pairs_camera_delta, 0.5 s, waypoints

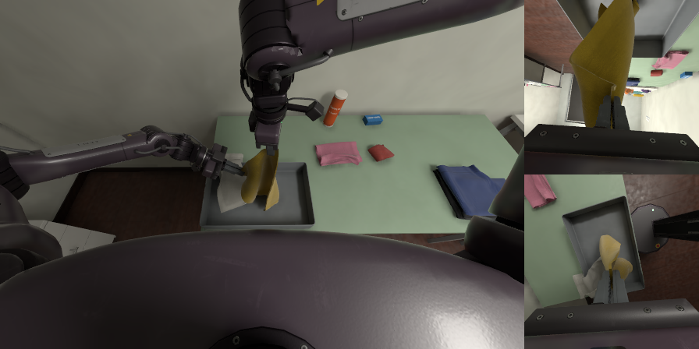R 24 -67 464, 6 47 88, -17 87 -46, 4. L -74 -10 620, 87 36 35, 17 -87 46, 3. Base. Head 0 62. Camera 852, 0 -47 -88

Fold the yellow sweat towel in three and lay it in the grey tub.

R: position x=+55 y=+2 z=+9 rotation rx=+0.9 ry=-3.9 rz=+2.1 grip=+2 | L: position x=+20 y=-19 z=-27 rotation rx=+3.0 ry=-14.6 rz=+7.6 grip=-3 | base forward=+0 left=+0 turn_left=+0.0
